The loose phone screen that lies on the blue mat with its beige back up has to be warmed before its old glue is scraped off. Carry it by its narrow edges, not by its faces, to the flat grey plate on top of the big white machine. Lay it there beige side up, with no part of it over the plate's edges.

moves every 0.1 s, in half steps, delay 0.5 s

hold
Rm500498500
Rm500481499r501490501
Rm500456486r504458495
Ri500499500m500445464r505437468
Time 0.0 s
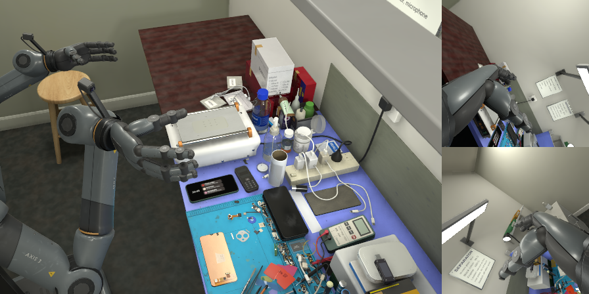C545 R488611370598490518518500402096t517487622i529606624m506607625r482607621e427693343 L411648498585483450447488416096t517513622i529394624m506393625r482393621e284693470

Rm500459457r504449449
Rm500482469r501477454
hold
Rm500499494
Ri500499501m500500496r500500497
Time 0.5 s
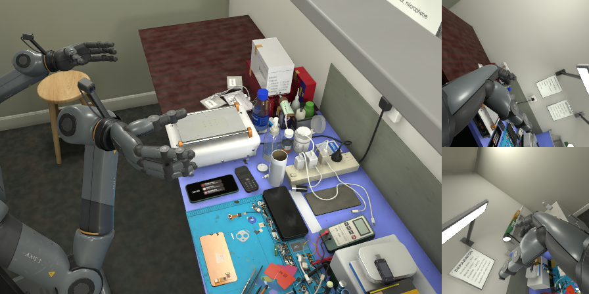C545 R488611370598490518518500402085t517487622i529606624m506573617r485577620e427693343 L411648498585483450447488416096t517513622i529394624m506393625r482393621e284693470

R502510501495498503500t500506502i499489502m500500497
R505528504489494507500t500511502i498484502
R508546506481490513500t500512501i499487500
R512558508472486521500t500512500i499491499
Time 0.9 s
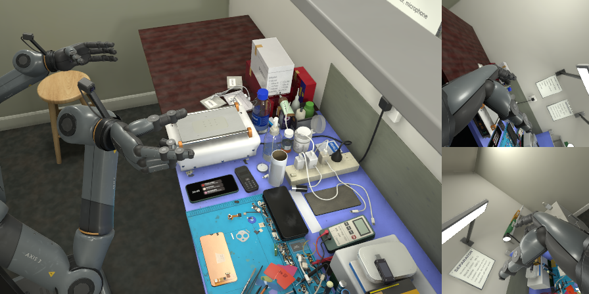C545 R488611370598490518518500402071t517487622i529605624m506544579r487540568e427693343 L411648498585483450447488416096t517513622i529394624m506393625r482393621e284693470

R513568509465482525500t500510500i500497500e457510442
R513576509463480529500t500505500i500497500e454506437
R514582512458478530500t500501500i500498500e453500439
R514584512458478530500m500500499e457494442
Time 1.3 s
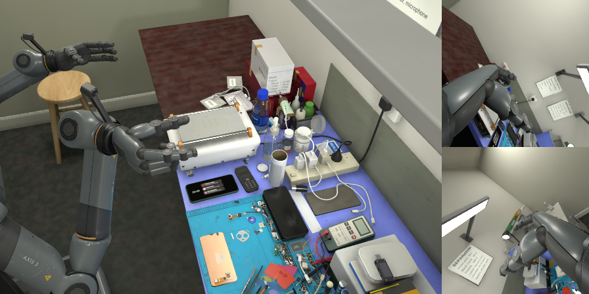C545 R489617371597497522522492403053t517497624i527590625m506544575r487540566e422695339 L411648498585483450447488416096t517513622i529394624m506393625r482393621e284693470

R514584512458478530500t500501500e466490447
R514584512458478530500t500501500i500499500e475486452
R515584510458480530500r500500499e484482457
R515584510458480530500t500501500i500501500m500500501r500500501e491478461
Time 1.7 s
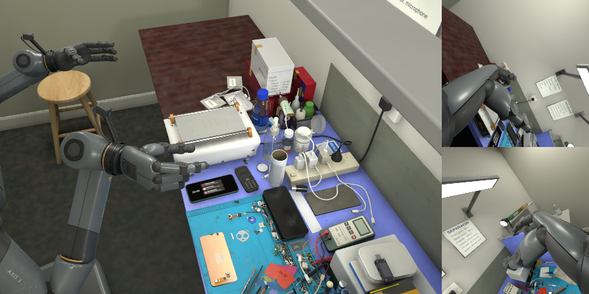C545 R492635374591525533540472413043t517505624i527585625m506544575r487540566e412697326 L411648498585483450447488416096t517513622i529394624m506393625r482393621e284692470

R514584512457478532500t499500500i500499500m500499500r500501500e500476466
R512586510457478532500t499500500m500500499e506474471
R514586512458478530500r500500499e514474478
R514586512458478530500r500500499e523474483
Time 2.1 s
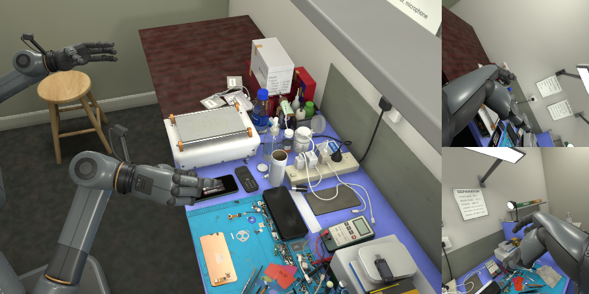C545 R494652376579551535558459430042t517506624i527585625m506544574r487540566e407695317 L411648498585483450447488416096t517513622i529394624m506393625r482393621e284693470

R512588513458478530500t501499500m500500501r500500501e529476491
R512586513458478530500t501500500m500500501r500499500e534476497
R514586512458480530500m500499500r500500499e537478506
R514588512458480530500m500500499e541482514
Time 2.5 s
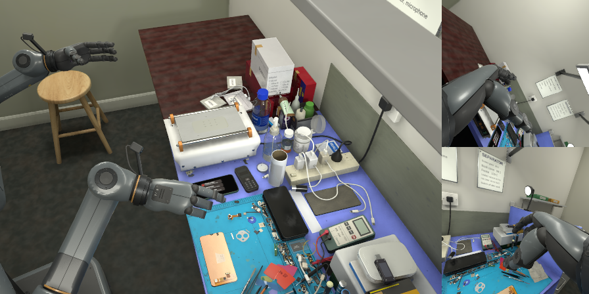C545 R497675379556580523580456459041t516506624i527584625m506544574r487541566e408688309 L410648498585483450447488416096t517513622i529394624m506393625r482393621e284692470

R511590512457478532500t500502500i500501500m500500501r500500501
R511590512460478532500
R509584511464482527500m500500501
R508574509471484522500
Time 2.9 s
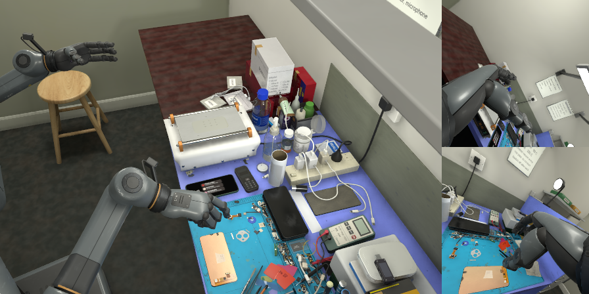C545 R498692381537593505592465483041t517506624i527584625m506544574r487540566e413684307 L411648498585483450447488416096t517513622i529394624m506393625r482393621e284693470

R506558508481490513500
R503544505492496506500
R502526501497498503500
hold
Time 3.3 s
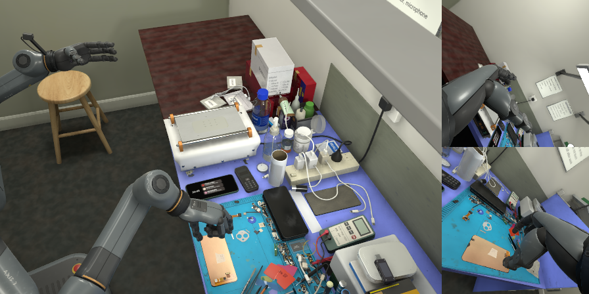C545 R500713382516596478599485507040t517507624i527584625m506544575r487540567e422682312 L411648498585483450448488416096t517513622i529394624m506393625r482393621e284692470

hold
hold
hold
R498500499
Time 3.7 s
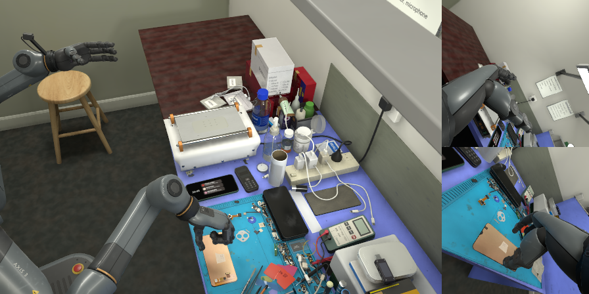C545 R501725383509594467599496515040t517507624i527584625m506544575r487540567e426683318 L411648498585483450448488416096t517513622i529394624m506393625r482393621e284692470

R500504497
R501506493
R501508493
R500508494
R500508494500502500500e500496494
R501508493
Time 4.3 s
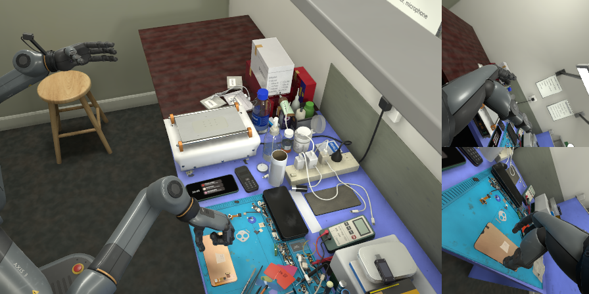C545 R501725383509594467599496515040t517507624i527584625m506544575r487540567e425683317 L411648498585483450447488416096t517513622i529394624m506393625r482393621e284693470

R501508493
R500510494
R500508497
R500510497
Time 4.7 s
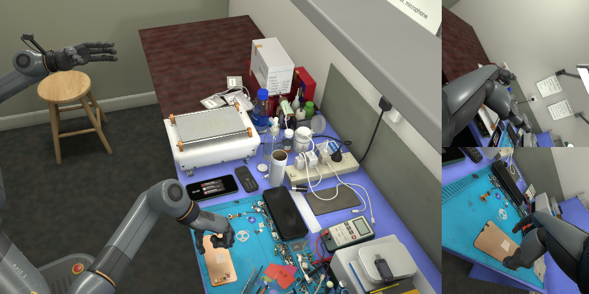C545 R501727382509594467599496515040t517507624i527584625m506544575r487540567e425683317 L411648498585483450447488416096t517513622i529394624m506393625r482393621e284693470

R501510498
R500510500
R500512500
R500512500
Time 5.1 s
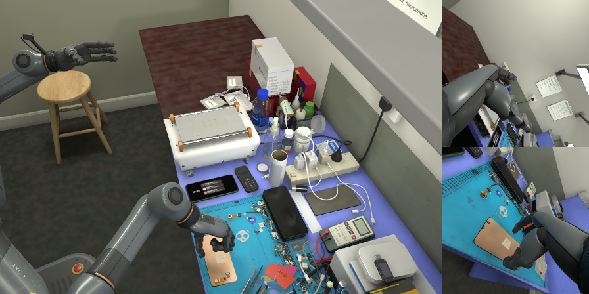C545 R501729380509594467599496514040t517507624i527584625m506544575r487540567e424683316 L411648498585483450447488416096t517513622i529394624m506393625r482393621e284693470

R499512502
R499512502
R500500500
hold
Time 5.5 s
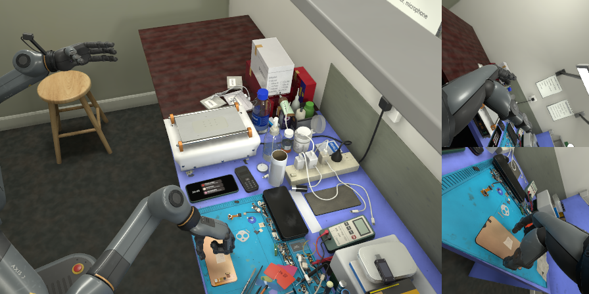C545 R501731380509594467599496514040t517507624i527584625m506544575r487540567e424683316 L411648498585483450447488416096t517513622i529394624m506393625r482393621e284693470

R501500498
hold
hold
hold
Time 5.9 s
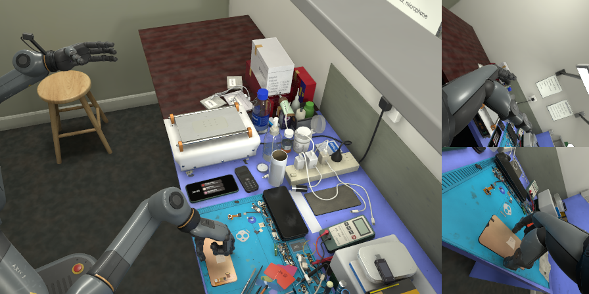C545 R501733380509594467599496514040t516508624i527585625m506544575r487540567e424684317 L410648498585483450447488416096t517513622i529394624m506393625r482393621e284692470

Rt500499500i500499500
R500502500
R500504500t500503500i500495500m500500499r500500499
Rt500510500i499489500m500500497r500500497
R498504499t501517499i499483498
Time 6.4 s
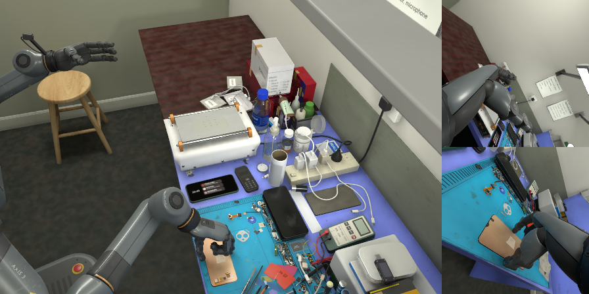C545 R501733380509594467599496514040t517507624i527584625m506544575r487540567e423684316 L411648498585483450447488416096t517513622i529394624m506393625r482393621e284693470

Rt501519498i498481497m500500497r500500497
Rt501517497i498482496m500500497r500500497
R498504499500500500500m500500497r500500497
Rm500500497r500500497
Rm500500497r500500497
Rm500500497
Rt503517498m500500497r500501498
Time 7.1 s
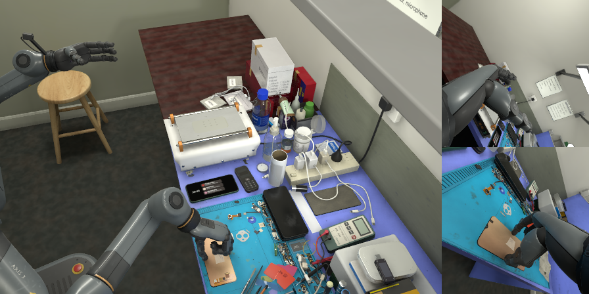C545 R501733380509594467599495514030t516514624i526578625m506544571r487540563e423684316 L410648498585483450447488416096t517513622i529394624m506393625r482393621e284693470

R498494499
R499484502m500501498r500501499
R500464506500498500500
R498450512500494500500m500501498r500501499
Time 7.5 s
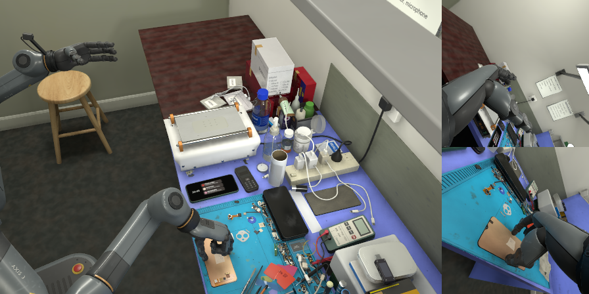C545 R501733380510594467599495514030t515514623i526578625m506544567r487540559e423684316 L410648498585483450447488416096t517513622i529394624m506393625r482393621e284693470

R496440523500486500500
R496436536500476500500
R494436550499470502500
R492440562499466502500e528478511
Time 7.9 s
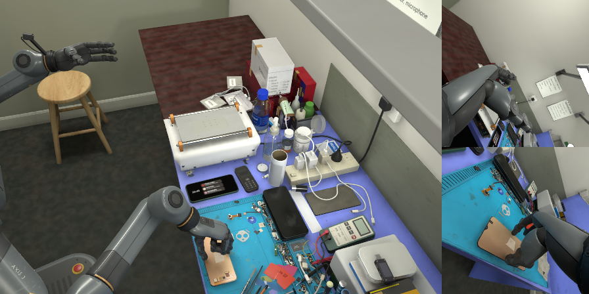C545 R501729381509594467599495514031t515514624i526577625m506545564r487541558e424683316 L411648498585483450447488416096t517513622i529394624m506393625r482393621e284693470

R493448570500464500500e530480518
R493456576500464500500e529488525
R491464579502464501500e528492532
R491468582502464501500e528492535
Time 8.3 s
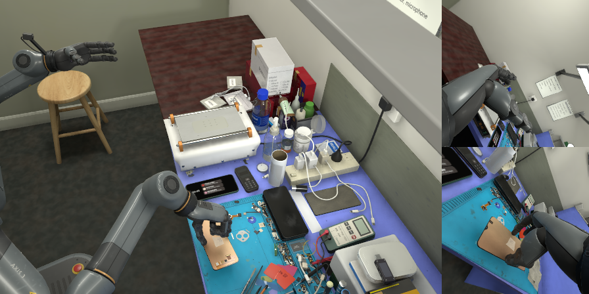C545 R500715389515594469595495530031t515514624i526577625m506545563r487542557e427680316 L411648498585483450447488416096t517513622i529394624m506393625r482393621e284693470

R491472584500464500500e529492540
R491478584500466500500e529492543
R493480586500464500500
R491484584500464500500
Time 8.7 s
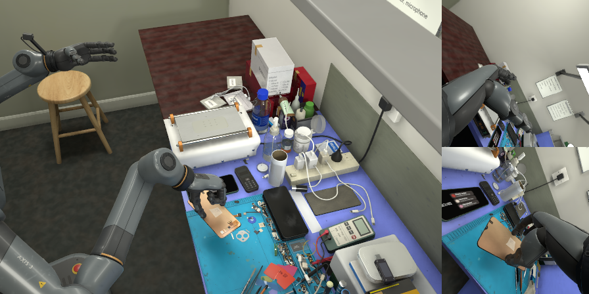C545 R498705405522594474583495555031t515514624i526577625m506545563r487542557e434677321 L411648498585483450448488416096t517513622i529394624m506393625r482393621e284692470

R491486584502464501500
R493488586502464501500
R493492586500464500500
R491494587500464500500
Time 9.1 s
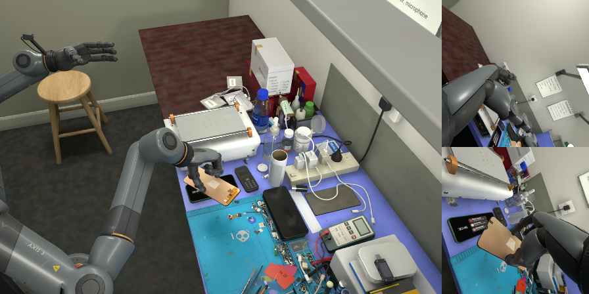C545 R497701422528594480568496573031t515514624i526577625m506545563r487542557e439675329 L411648498585483450448488416096t517513622i529394624m506393625r482393621e284693470

R491496587502464501500
R493500586502464501500
R493504586500464500500
R491506587500464500500
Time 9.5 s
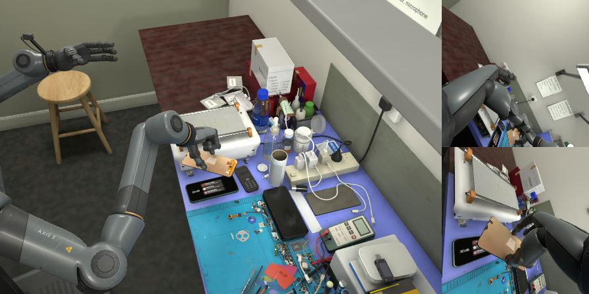C545 R494698444533594489542496591031t515514624i526577625m506545563r487542557e445672343 L411648498585483450448488416096t517513622i529394624m506393625r482393621e284693470

R491510587500464500500
R494516584502466501500
R495522574503472500500
R495528564501478498500
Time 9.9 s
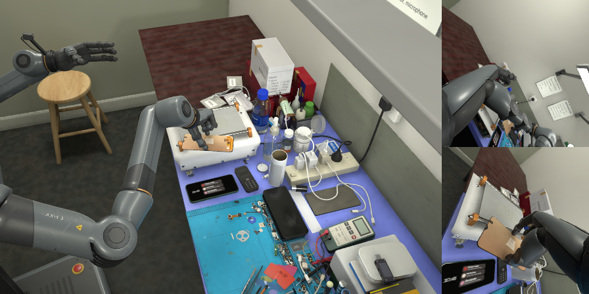C545 R492698463534594498515497599031t515514624i526577625m506545563r487542557e448669357 L411648498585483450448488416096t517513622i529394624m506393625r482393621e284693470

R495530546500488500500
R497526529
R500516513
hold
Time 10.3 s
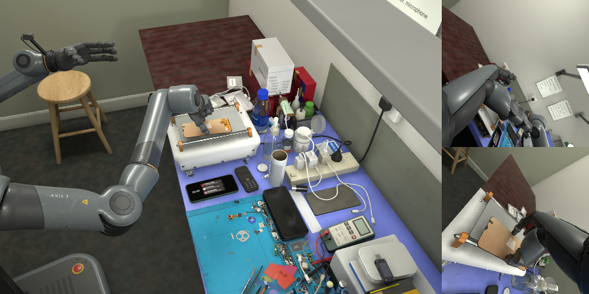C545 R491700480533594506493496600031t515514624i526577625m506545563r487542557e448665369 L411648498585483450448488416096t517513622i529394624m506393625r482393621e284693470

hold
hold
hold
R502502501
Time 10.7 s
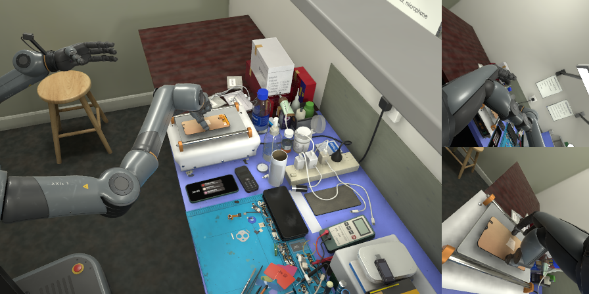C545 R489706490533594508485497599031t515514624i526577625m506545563r487542557e445664380 L411648498585483450448488416096t517513622i529394624m506393625r482393621e284693470

R506504502501498498500
R507502504
R507502504
R507502504502500501500
R507504504
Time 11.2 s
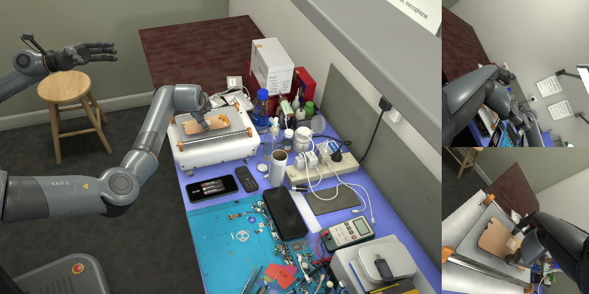C545 R490706490533594508485496599031t515514624i526577625m506545563r487542557e445664380 L411648498585483450447488416096t517513622i529394624m506393625r482393621e284693470

R506506502
R504506501
R502508501
R500500500
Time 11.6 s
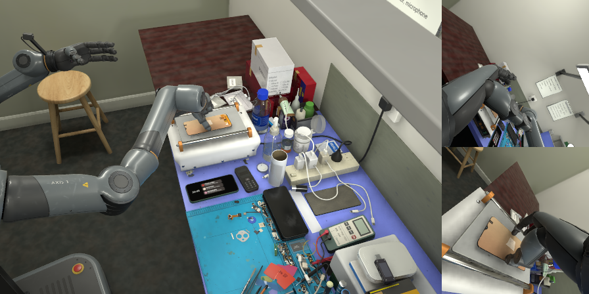C545 R491707490533594509484496599031t515514624i526577625m506545563r487542557e445664381 L411648498585483450447488416096t517513622i529394624m506393625r482393621e284693470

hold
hold
hold
hold
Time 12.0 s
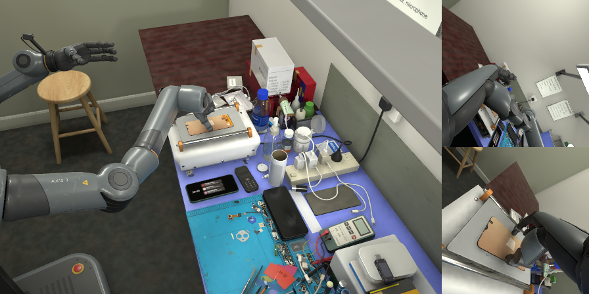C545 R492708491533594510485495599031t515513624i526577625m506545563r487542557e444663383 L410648498585483450447488416096t517513622i529394624m506393625r482393621e284693470

hold
Rt503516498i499484497m500500501r500501500
R500498500t502509499i499492499m500499504r500499503
Rt502499500i500503500m500501507r500498506
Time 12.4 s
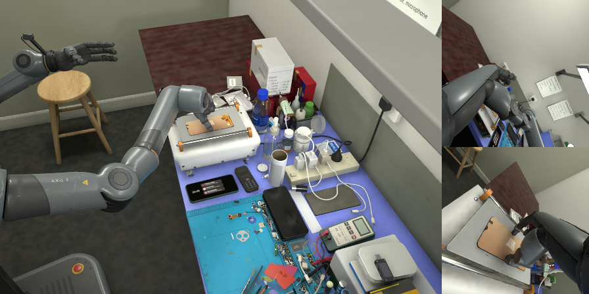C545 R492708491533594510485495599031t515513624i526577625m506545563r487542557e444663383 L411648498585483450447488416096t517513622i529394624m506393625r482393621e284693470

Rt502494500i501508500m500499509r500499506
Rt501493500i501509500m500500506r500500506
Rt500495500i501506500m500499505r500500505
Rr500499503
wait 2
R500498500i500499500
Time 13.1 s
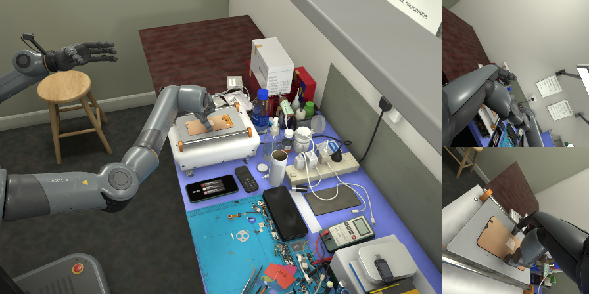C545 R492708491533594510485495599033t517512624i527580625m506545570r487541562e444663383 L411648498585483450447488416096t517513622i529394624m506393625r482393621e284693470

R500492500t500496500i500504500
R500484500t500491500i501508500
R500472497t500492500i501508500
R497456495
R492440488
